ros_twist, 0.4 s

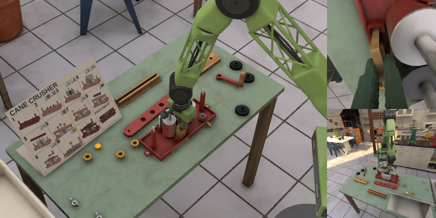R 693 -109 88, -5 -7 -100, 81 -58 0, 9. Base. Camera 585 1069 1499, 10 -66 -74, -99 -16 1

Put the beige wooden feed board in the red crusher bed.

twist: {linear: {x: 0.000, y: 0.000, z: -0.006}, angular: {x: 0.00, y: 0.00, z: -0.02}}
gripper: {position: 0.019}
cmd_vel: {linear: {x: 0.000, y: 0.000}, angular: {z: 0.000}}
